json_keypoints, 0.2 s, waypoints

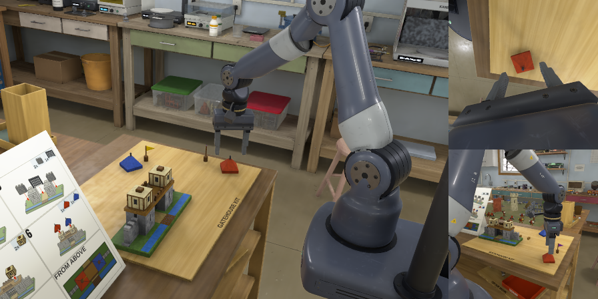R 451 -164 75, 0 0 -100, 88 47 0, 67. Base. Camera 119 879 622, 29 -85 -45, -93 -35 7
{"arm": {"points": [451.1, -164.0, 194.5, 412.4, -184.3, 74.5, 489.4, -142.9, 74.5]}, "base": [0.0, 0.0, 0.000]}

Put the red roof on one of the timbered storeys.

{"arm": {"points": [450.8, -163.4, 179.1, 412.1, -183.6, 59.1, 489.1, -142.3, 59.1]}, "base": [0.1, -0.1, 0.000]}
